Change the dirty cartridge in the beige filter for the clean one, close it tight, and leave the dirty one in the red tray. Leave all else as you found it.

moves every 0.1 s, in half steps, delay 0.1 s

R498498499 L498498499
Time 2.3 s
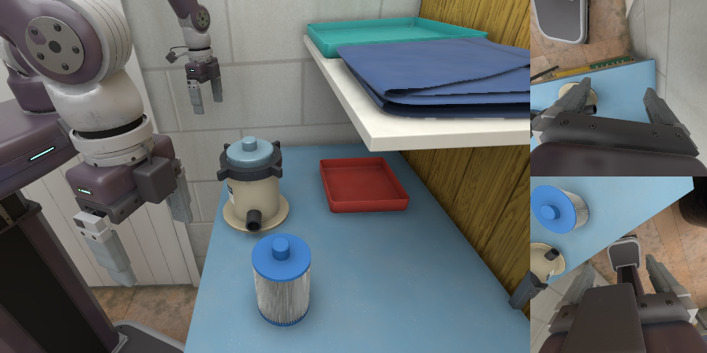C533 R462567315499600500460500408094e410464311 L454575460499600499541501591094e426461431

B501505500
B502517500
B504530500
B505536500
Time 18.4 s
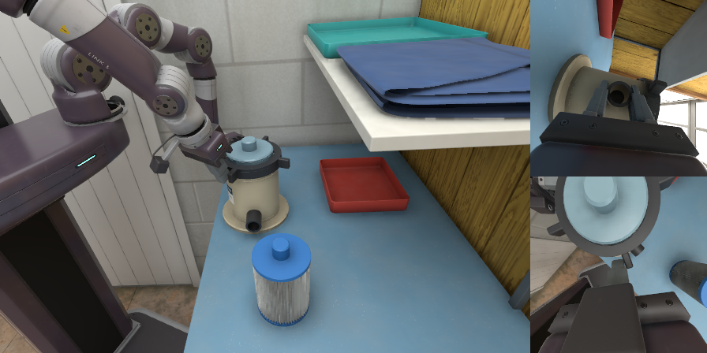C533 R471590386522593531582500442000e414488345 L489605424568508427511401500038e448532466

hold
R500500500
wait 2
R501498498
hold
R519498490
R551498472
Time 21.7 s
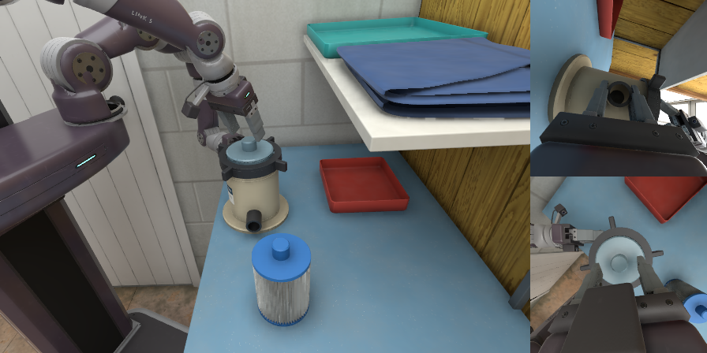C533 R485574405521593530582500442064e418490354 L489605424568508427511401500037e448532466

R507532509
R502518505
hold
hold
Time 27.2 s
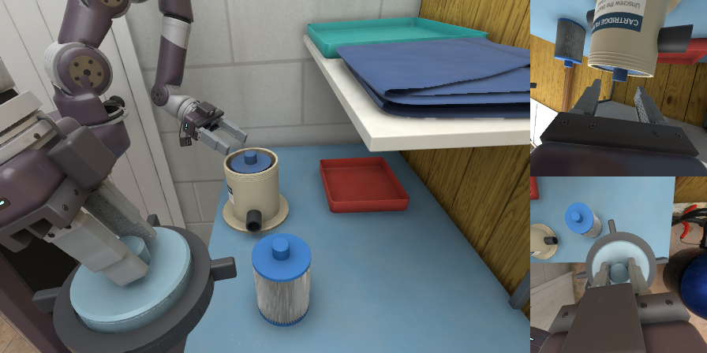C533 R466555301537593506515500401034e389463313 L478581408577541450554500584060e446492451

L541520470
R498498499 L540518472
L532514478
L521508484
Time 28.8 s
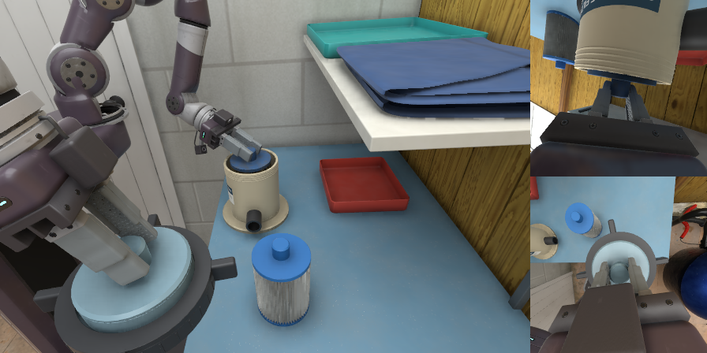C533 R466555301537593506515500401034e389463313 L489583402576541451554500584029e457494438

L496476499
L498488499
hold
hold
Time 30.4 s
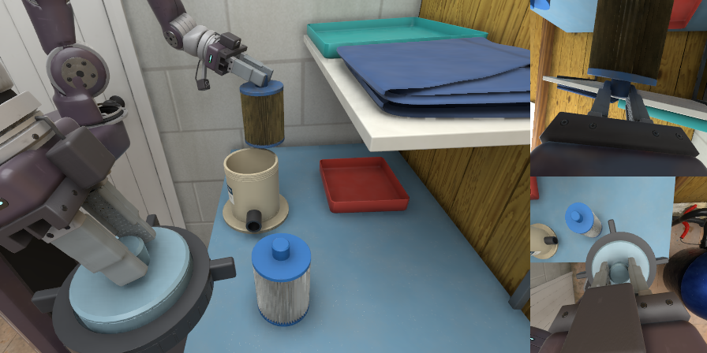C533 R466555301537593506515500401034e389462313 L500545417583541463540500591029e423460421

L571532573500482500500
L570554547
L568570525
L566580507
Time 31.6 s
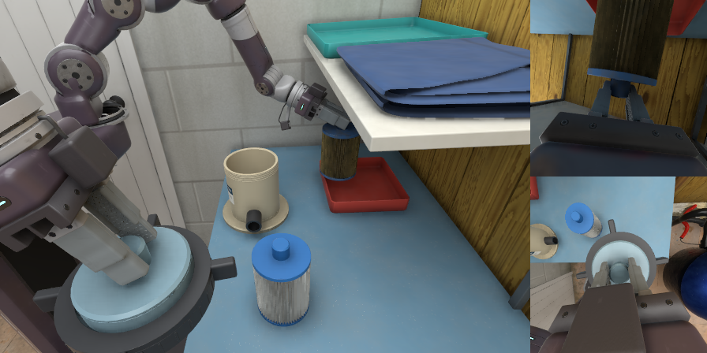C533 R466555301537593506515500401034e389462313 L551578423584541463540501592029e464496432

hold
L498494499
hold
hold
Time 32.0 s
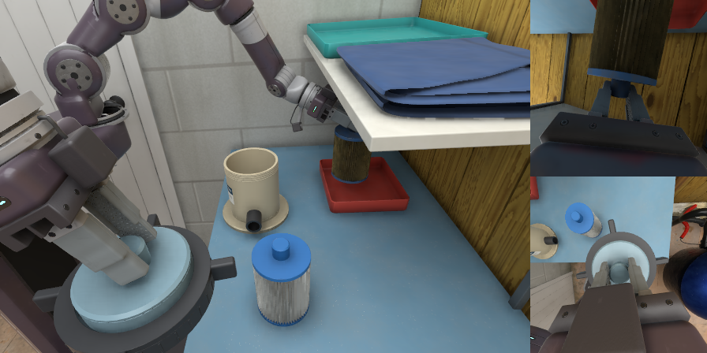C533 R466555301537593506515500401034e389462313 L556578421583541462541500591029e467500430

hold
L500526496
L501552496
L499556497
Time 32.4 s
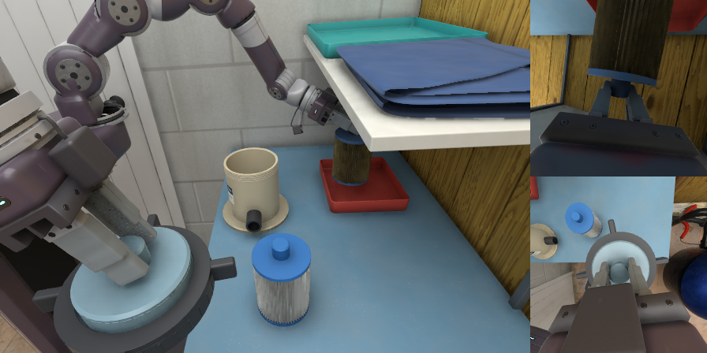C533 R466555301537593506515500401034e389462313 L556582420583541462542500591029e468501430

L498540499
L496526499
L494516498
L494506498
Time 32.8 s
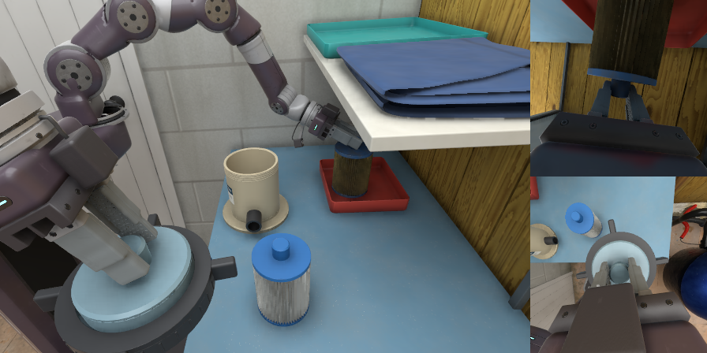C533 R466555301537593506515500401034e389462313 L557591420583541462541500591029e471510431

hold
hold
hold
L496504499499500502532
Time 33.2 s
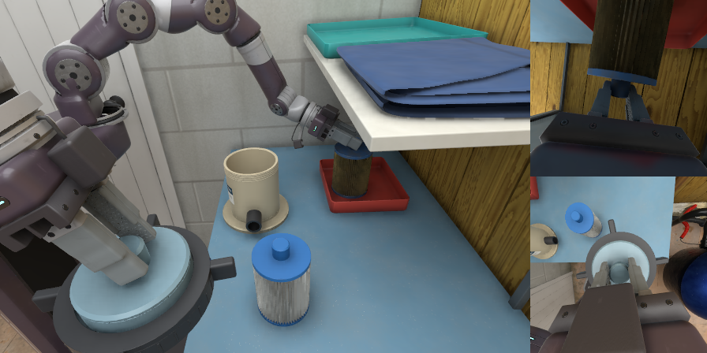C533 R466555301537593506515500401034e389462313 L557591420583540462541500591029e471510431

hold
hold
hold
L478486509
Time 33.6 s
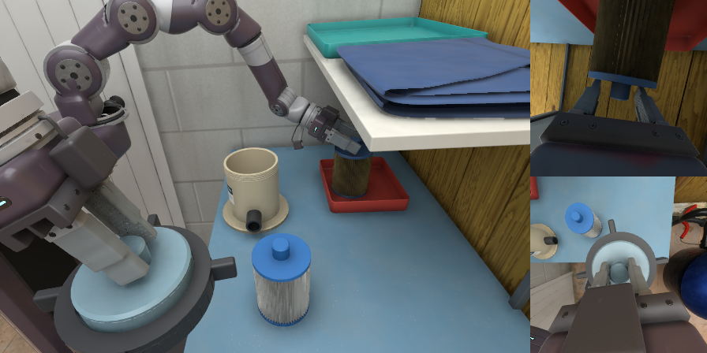C533 R466555301537593506515500401034e389462313 L557592420583541462541500591061e471511431

L442470524
L417458518501504503500
L409454492501510509500
L419460453500518513500
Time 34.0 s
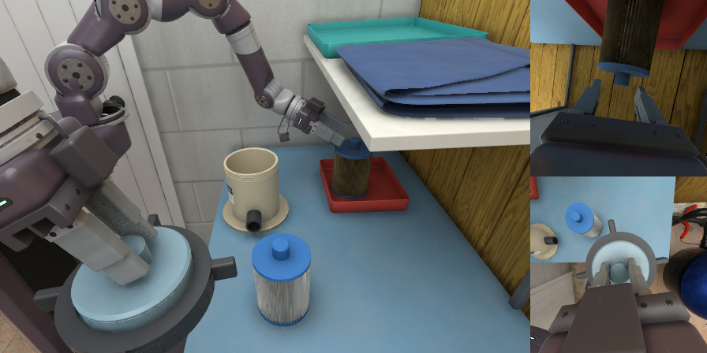C533 R466555301537593506515500401034e389462313 L545586423582542461543500590061e467503434

L437470421501524513500
L450478403503528510500
L454478398504532508500
L451478397504534508500
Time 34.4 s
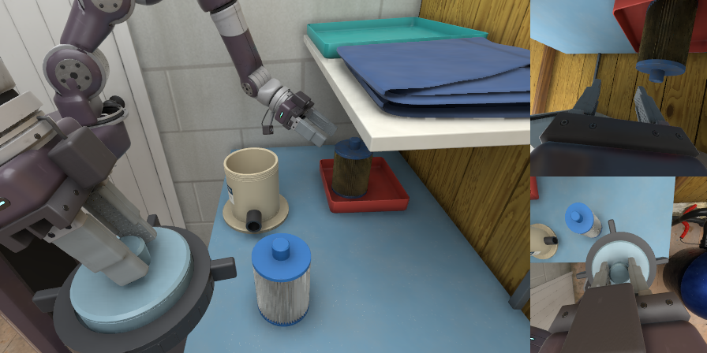C533 R466555301537593506515500401034e389462313 L533580407571549450557503582061e461491429

L450478398504534506500
L450482398505534504500
L449488396505536504500
L446494397505538504500
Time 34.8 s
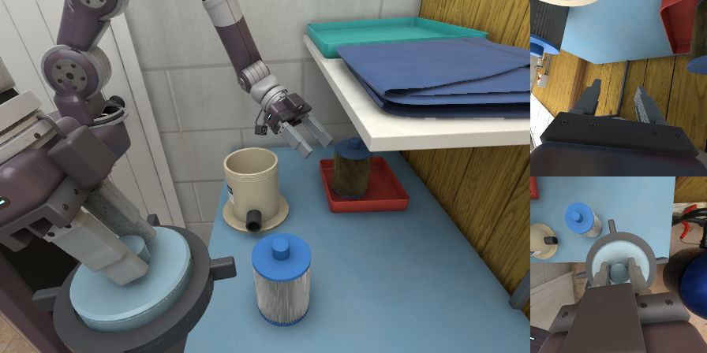C533 R466555301537593505515500401034e389462313 L523577387556554437574502567061e459485420

L446498399505538504500
L445502401505540504500
L445506401506540502500
L445508401506540500500
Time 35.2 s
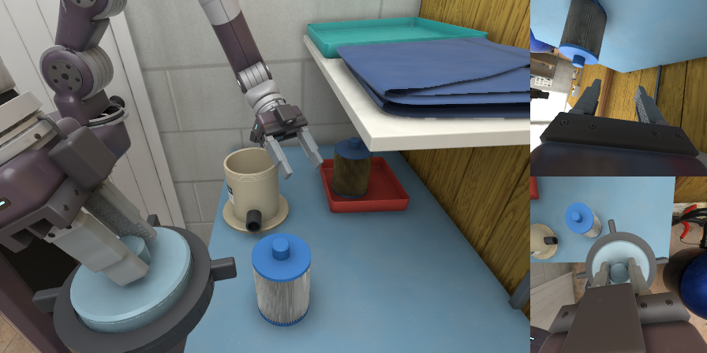C533 R466555301537593506515500401034e389462313 L512577366536558427589502545061e459483410

L444510403506540500500
L451520412508540501500
L463536420508538501500
L475538442506530500500
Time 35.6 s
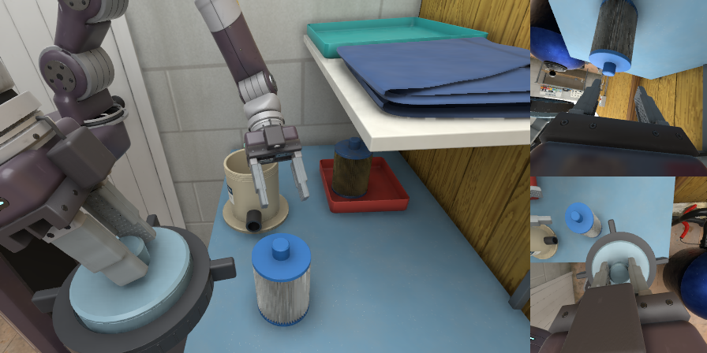C533 R466555300537593506515500401034e389462313 L503581347514562423598501519061e460484399

L486526467503516499500
L494510487501506498500
L494500498
R496496500
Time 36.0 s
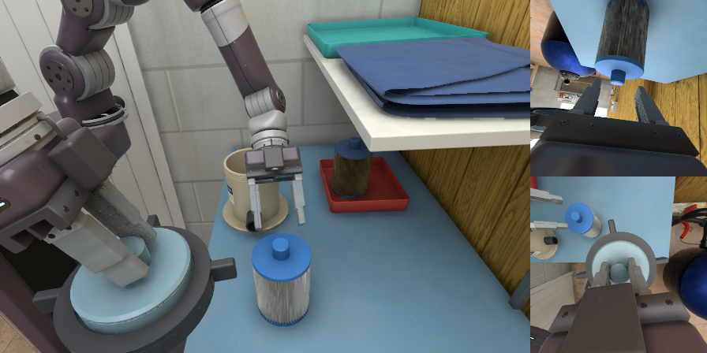C533 R466555300537593506515500401034e389462313 L500586341506564424600500508061e463489394

hold
hold
hold
hold
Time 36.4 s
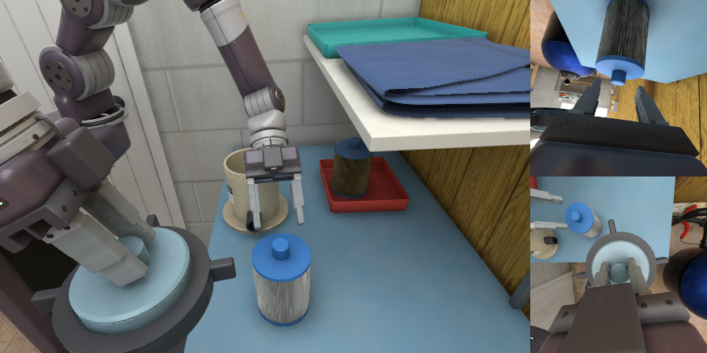C533 R466555300537593506515500401034e389462313 L500586341506564423600500508061e463489394

hold
hold
L499498502
hold
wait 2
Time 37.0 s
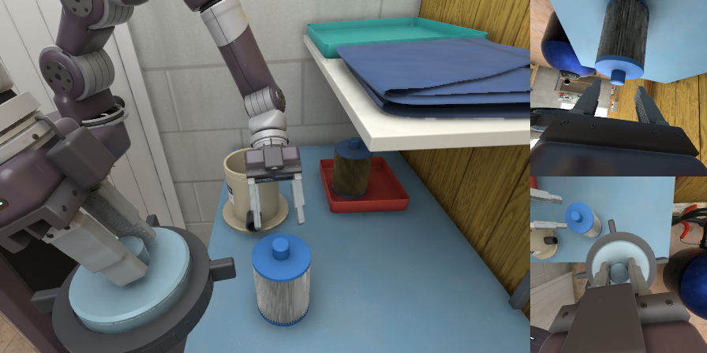C533 R466555300537593506515500401034e389462313 L500586341506564423600500508061e463489394

L498512476500502500500
L498528452
L500532449
L501524462
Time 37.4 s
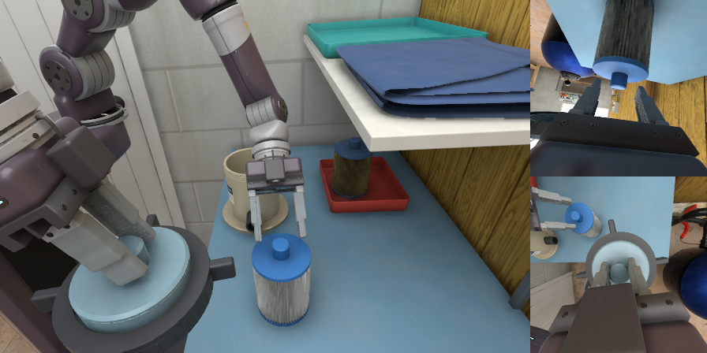C533 R466555301537593505515500401034e389462313 L500590335505564423600500507061e464492390

L499512480500500500500
hold
hold
L497496501500500500460
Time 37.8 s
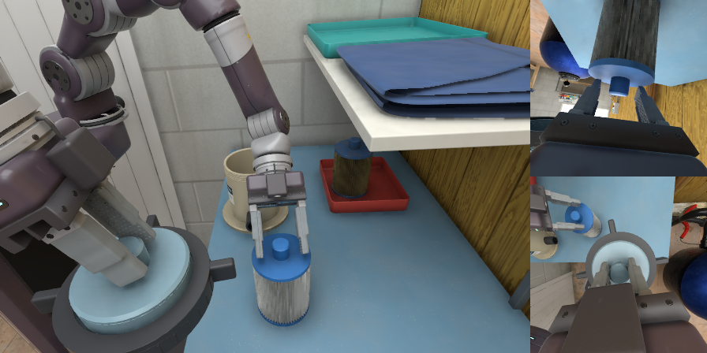C533 R466555300537593506515500401034e389462313 L501592331505564424600500507061e465495387

L500498500500500500460
L500498500500500500460
L497498501500500500471
L497496501
L497486501
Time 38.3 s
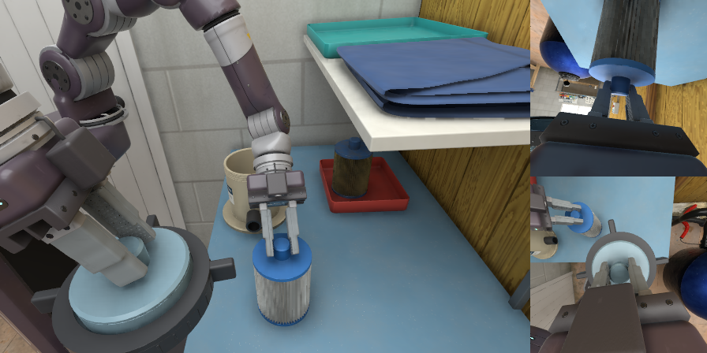C533 R466555300537593506515500401034e389462313 L501592331505564423600500507029e465495387

L497472501
L497464501
L497464501
L498476499
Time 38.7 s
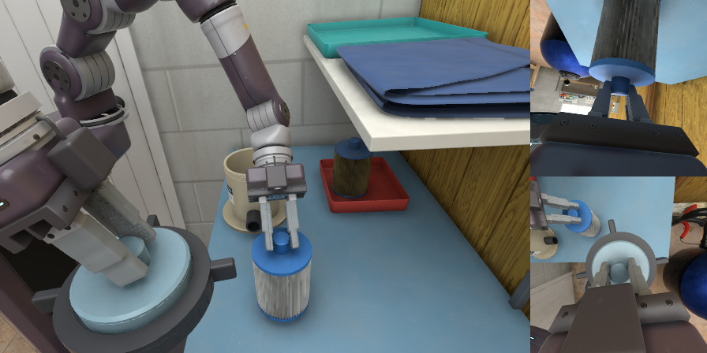C533 R466555300537593506515500401034e389462313 L501588331505564424600500507029e464492388

hold
hold
hold
hold
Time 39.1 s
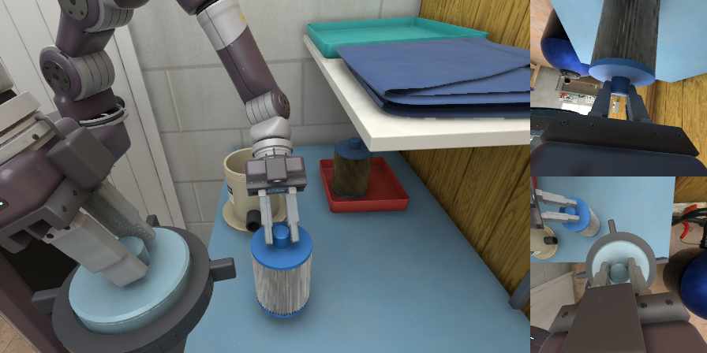C533 R466555300537593506515500401034e389462313 L501585331505564424600500507029e463490388

L492466529500496500500
L486436557500490500500
L485420571501488498500
L483420570500488500500
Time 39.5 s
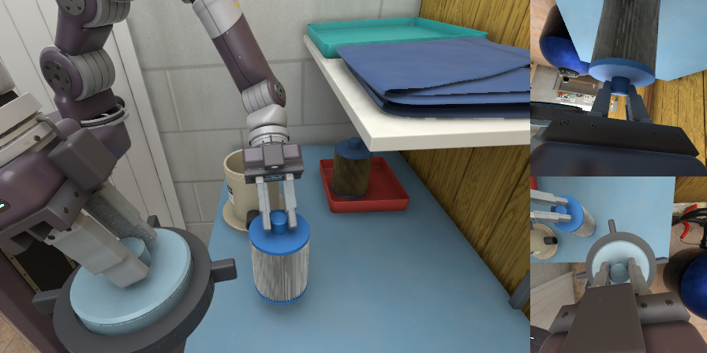C533 R466555300537593506515500401034e389462313 L500579336508564424599500511029e459484392

L485422569500488500500
L486422567498488499500
L486422567498488499500
L485424569500486500500
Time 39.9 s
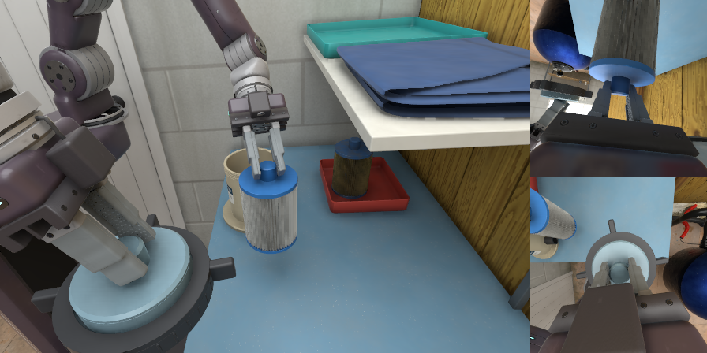C533 R466555300537593506515500401034e389462313 L497563351515564425598500520029e448471401

L485430575500484500500
L482440583500482500500
L481454591500478500500
L481470597500474500500
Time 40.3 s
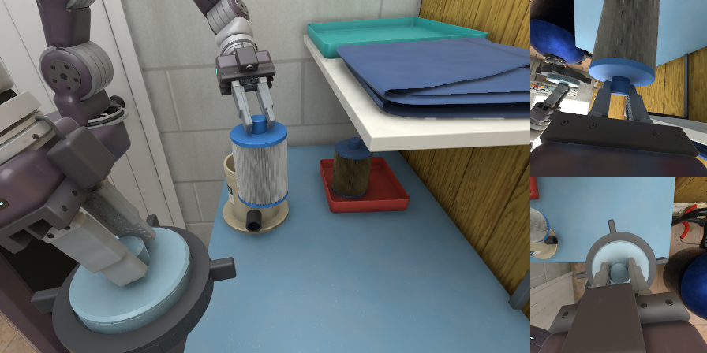C533 R466555300537593506515500401034e389462313 L494549367524564427595500531029e434461409

L482486600500472500500
L482496602500470500500
L480500599500470500500
L480500589502474501500
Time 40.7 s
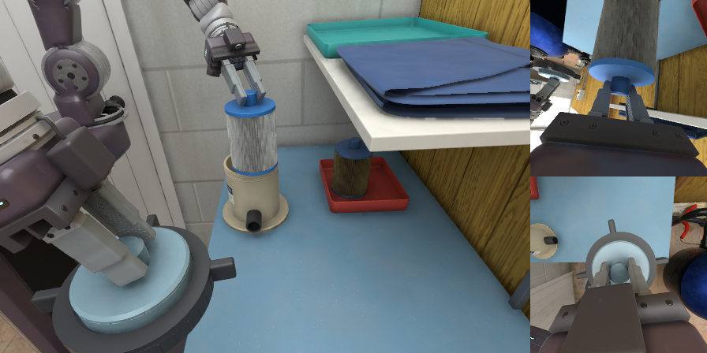C533 R466555300537593506515500401034e389462313 L491546387538564433587500549029e424458414

L487500559502482501500
L493498531502490501500
L497498509
hold
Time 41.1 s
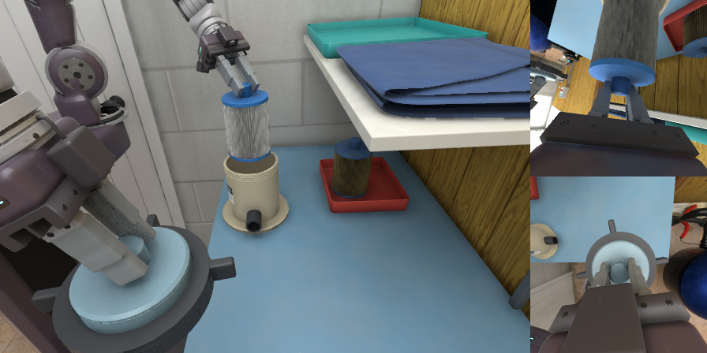C533 R466555301537593506515500401034e389462313 L488546400546564439580500560029e421457417

hold
hold
L497536501
L497574501499500497500
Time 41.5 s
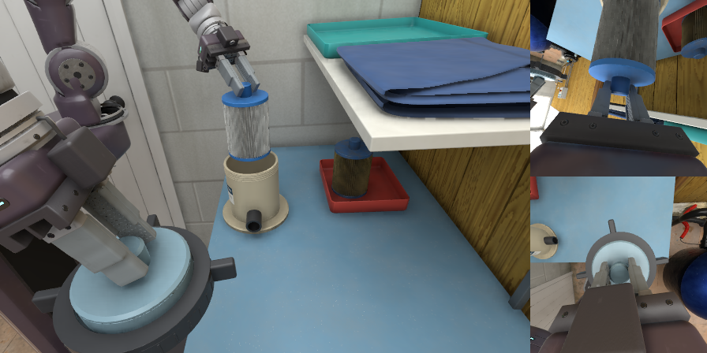C533 R466555300537593506515500401034e389462313 L489547401546565439579500561029e420457417

L497594501
L499594502
L497594501
L496592500
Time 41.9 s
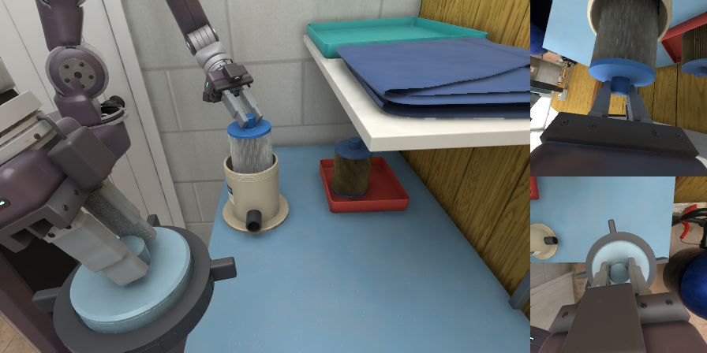C533 R466555301537593506515500401034e389462313 L489566401547564438580500560029e434465424

L496576500502498501500
L496558500
L496540500
L496530500
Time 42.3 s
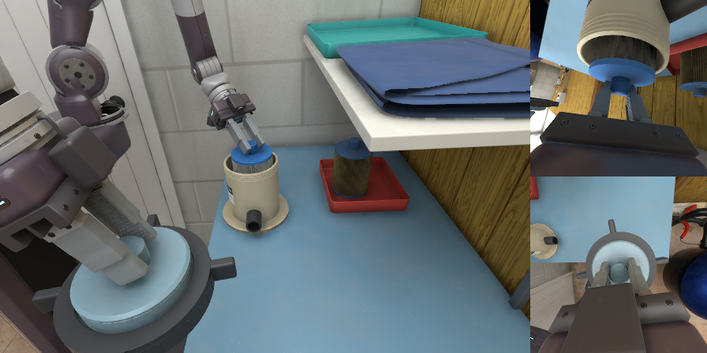C533 R466555301537593506515500401034e389462313 L489582401547564439579500561029e445477429

L494528500
L498524499
L498514499
hold
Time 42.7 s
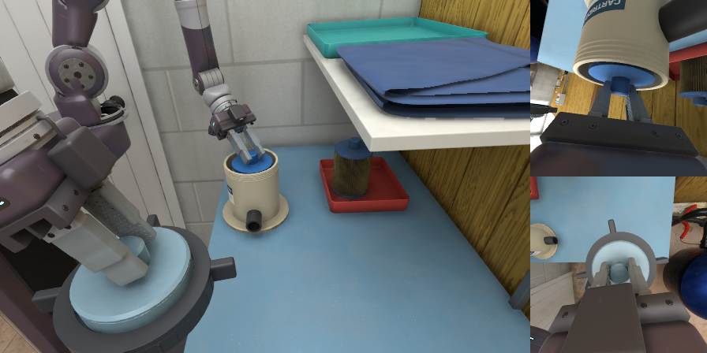C533 R466555301537593506515500401034e389462313 L489587401547564439579500561029e449483431

hold
hold
L498502499501500503532
hold
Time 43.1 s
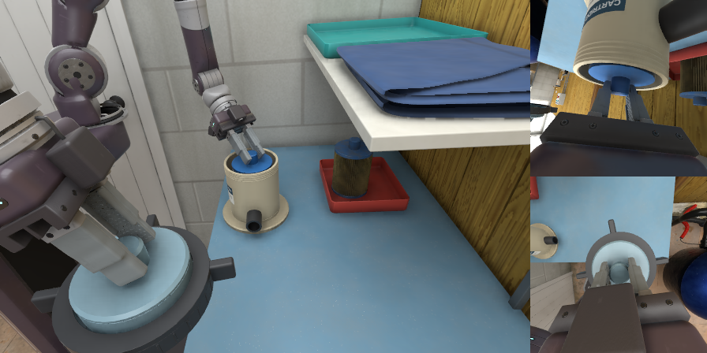C533 R466555301537593506515500401034e389462313 L489587401547564439579500561029e449483431

hold
hold
hold
L498500499500500500500
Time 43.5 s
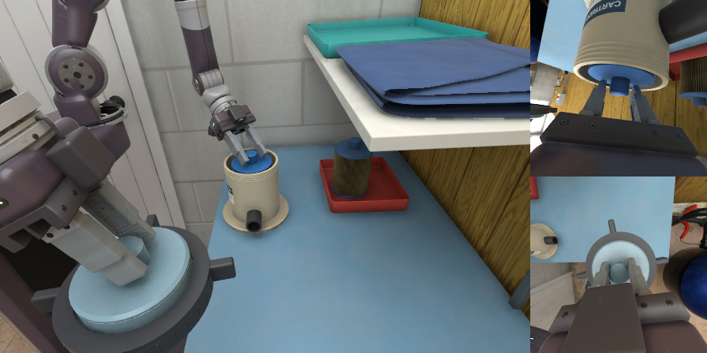C533 R466555301537593506515500401034e389462313 L489588401547564439579500561058e449483431

L494492504
L478470526
R497498508500498500500 L462448550501502496507
R504502546500488500500 L466444569508510473500
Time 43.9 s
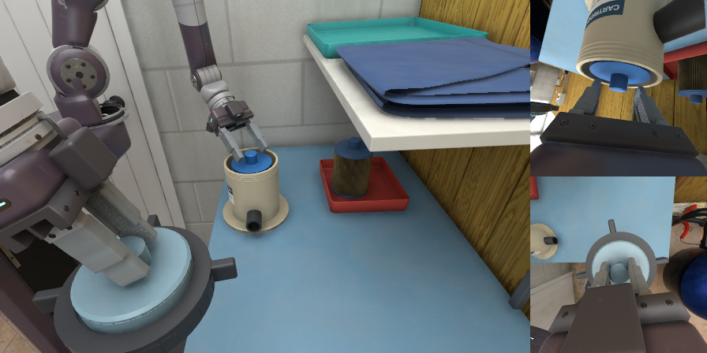C533 R466555301537593506515500401034e389462313 L486584404547564439579500561068e447481433

R514506588500476500500 L482454579514518450500
R519510611500470500500 L496476581518522439500
R521510616502470501500 L501496579522524435500
R522510615502470501500 L500518568522524435500
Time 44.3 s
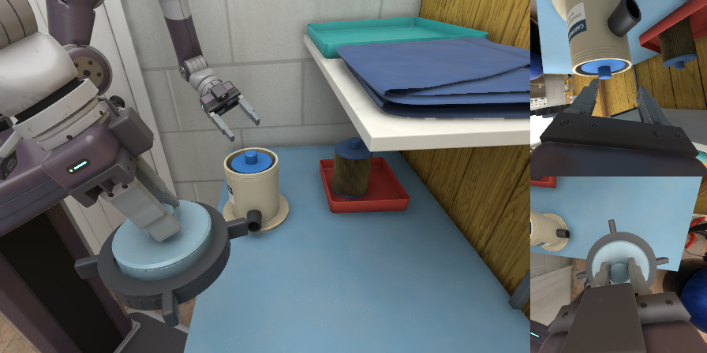C533 R469557319536593511531499405034e392463317 L483577421559551438580465548068e437479443

R520510614503470499500 L494540556522524435500
R518510613503470499500 L489558541522524435500
R518510613502470501500 L485566529522522435500
R518510613500472500500 L485570518523520436500
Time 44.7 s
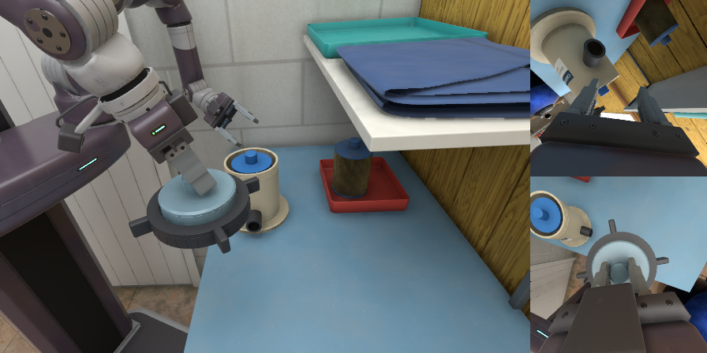C533 R474560343532593519551500414034e398466324 L482586432567531432561425526068e436497459

R519510611501474498500 L484570513525518437500
R521510612503476499500 L483564511525514437500
R520508614503476499500 L485556507523510443500
R519510611503478499500 L490536505516504463500
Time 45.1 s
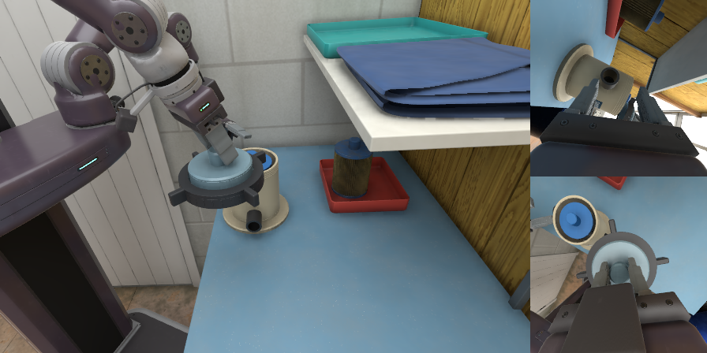C533 R478563366528593524565500424034e406471333 L480600435568511427523403506068e434523468

R519510611503478499500 L494518500509502482500
R519510611500480500500
R519508609501482498500
R519510611503482499500 L498498499
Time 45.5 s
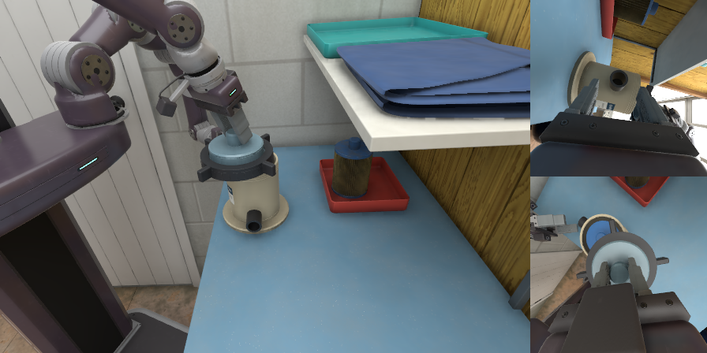C533 R483566390524593528576500435034e413478344 L479604435568507427510401500068e433533469

R517508604503484499500
R510504565501490498500
R502498524
hold
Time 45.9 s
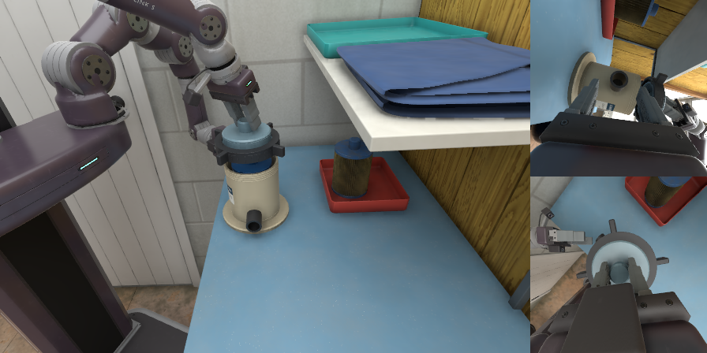C533 R486568408522593530582500442034e418489355 L479604436568507427511401500068e433533469

hold
hold
R498498499
R500498500
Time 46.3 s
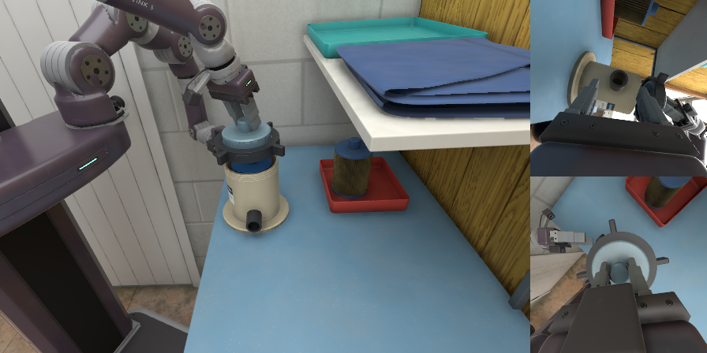C533 R486568407522593530582500442034e418489355 L479604435568507427511401500068e433532469

hold
hold
hold
R499530497
R499558497
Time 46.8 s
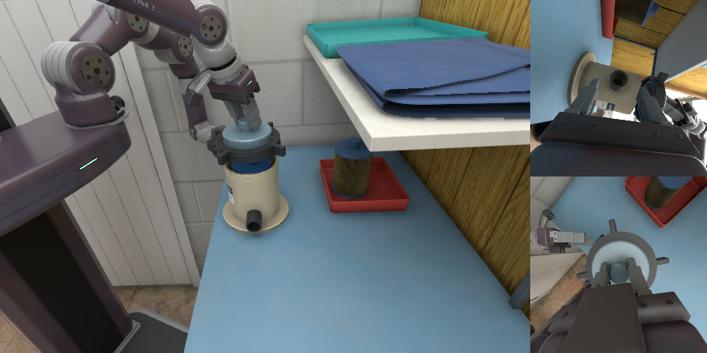C533 R486568407522593530582500442034e419489355 L479604436568507427511401500068e433532469

R499556497
R499532497
R497522497
R496518499
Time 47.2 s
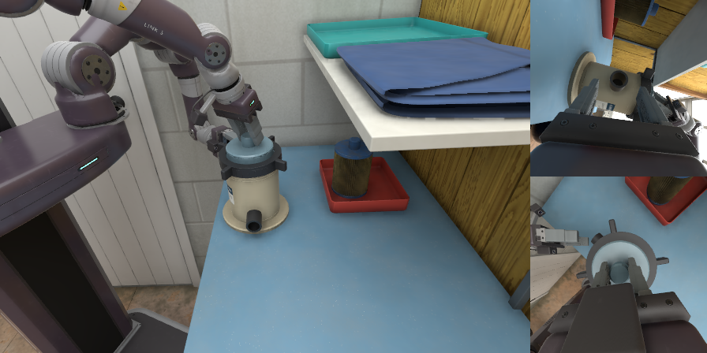C533 R487578407522593530582500442034e421494356 L479604436568507427511401500068e433532469

R496510499
hold
hold
R496506499502500501524
hold
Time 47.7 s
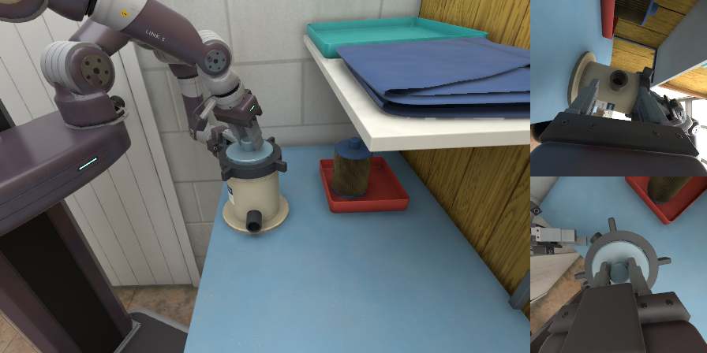C533 R486580407522593530582500442034e421495356 L479604436568507427511401500068e433533469

hold
hold
R493482489 L507498488
R485448471 L523500468
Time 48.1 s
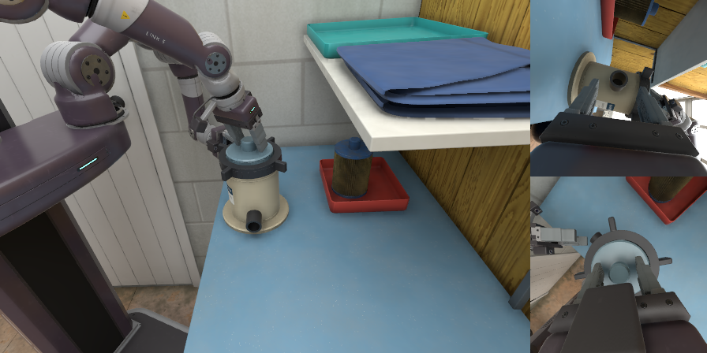C533 R486581407522593531582500442058e421495356 L479604436568507427511401500068e433533469

R479438441497500501500 L534502453
R477468413495500502500 L534502453
R480496405488500508460 L530502460
R481508414479500516460 L521500472
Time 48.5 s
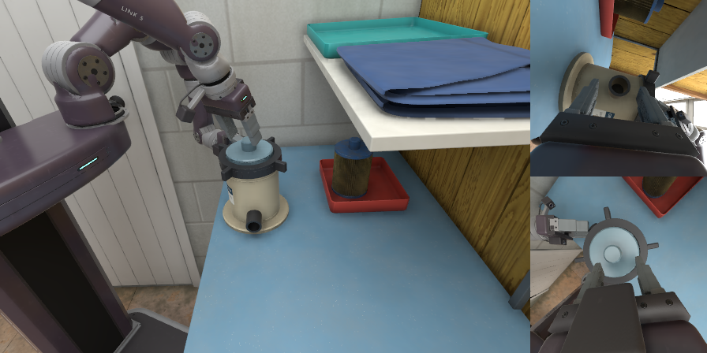C533 R483572397521593530582500442058e417485350 L485605428567507426511401500068e440533464

R485526437474500518460 L513500483500498500500
R488556457480500514478
R492574476488500508500 L500498500500498500460
R495572490 L498498499500500500460
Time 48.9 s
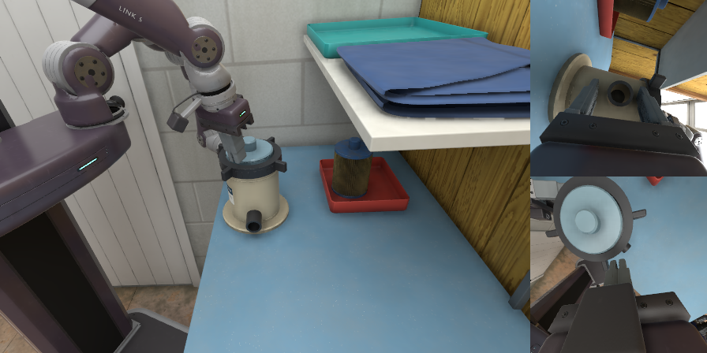C533 R480578383511598517582500442000e420487347 L488605424568507427511401500068e444533461

R497552497 L497498497501500498460
R496524499 L496500499502500501463
L496500499500500500500
hold
